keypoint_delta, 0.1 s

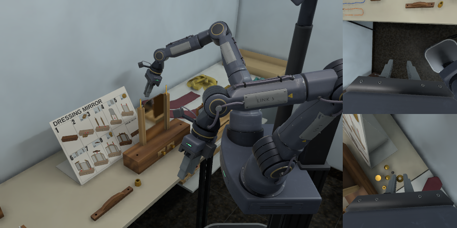R -129 805 1471, -37 92 -14, -35 0 94, 19. L 45 607 655, -31 94 -13, 57 30 76, 38. Base. Camera 983, 0 54 84, 100 0 0

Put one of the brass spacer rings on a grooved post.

R533447517495500517508500482 L500500500500500500500500500 B500500500
